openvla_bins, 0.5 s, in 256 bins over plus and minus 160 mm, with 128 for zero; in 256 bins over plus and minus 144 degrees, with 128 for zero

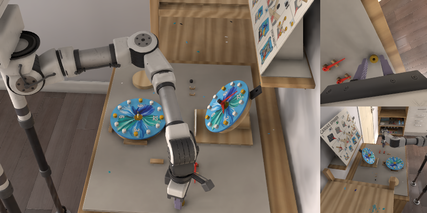R 61 278 1230, 2 72 69, -33 66 -67, 36. Base. Camera 1089, -1 -72 -70

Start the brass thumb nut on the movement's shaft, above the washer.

128 131 130 128 128 128 0 128 128 128
